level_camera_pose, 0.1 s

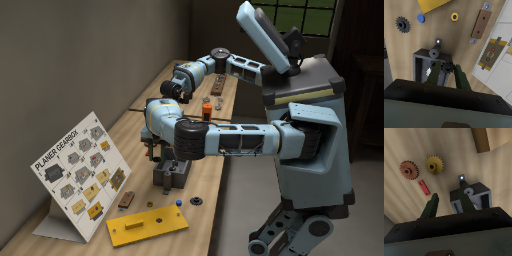R -70 699 1373, -1 100 0, 96 1 -29, 47. L -105 680 1127, 0 100 -1, -98 0 18, 33. Base. Camera 815, 2 44 90, 100 -4 0
R483675593499600500596501471047 L474670532500600499402500518033 B500500500

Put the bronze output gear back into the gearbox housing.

R481678605499600500594501467047 L481671542500600499402500518000
